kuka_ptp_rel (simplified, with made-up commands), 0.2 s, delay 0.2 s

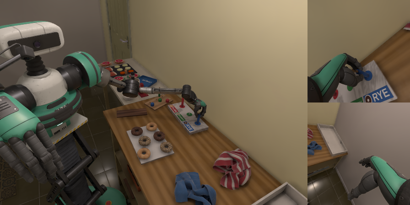R joints -5 132 36 100 117 -71 33, 446 -262 538, 0 0 -100, 100 0 0, 96, tips 15 -12 123, 21 106 124, 4 106 125, -13 107 122, -28 104 102. L joints 28 46 -2 65 17 -69 41, 511 625 91, -1 2 -100, -57 -82 -1, 8, tips 15 -36 124, 24 -59 125, 6 -58 125, -10 -41 62, -21 -40 56. Torso joints 372. Base. Camera 785 -368 841, -44 71 -55, 85 53 0

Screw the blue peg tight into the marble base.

R: PTP_REL {A1 0.07, A2 0.00, A3 0.02, A4 0.01, A5 0.03, A6 -0.06, A7 0.01}
L: PTP_REL {A1 4.33, A2 2.31, A3 -2.59, A4 -8.48, A5 18.57, A6 1.31, A7 -29.87}
L: GRIP(0.0)
L: SET_thumb({thumb_x 0.7, thumb_y -4.5, thumb_z -2.7})
L: SET_index({index_x -0.8, index_y 1.7, index_z -0.7})
L: SET_middle({middle_x 0.1, middle_y 2.1, middle_z -1.1})
L: SET_ring({ring_x 0.1, ring_y -1.0, ring_z -1.4})
L: SET_little({little_x -0.6, little_y 0.2, little_z -1.8})
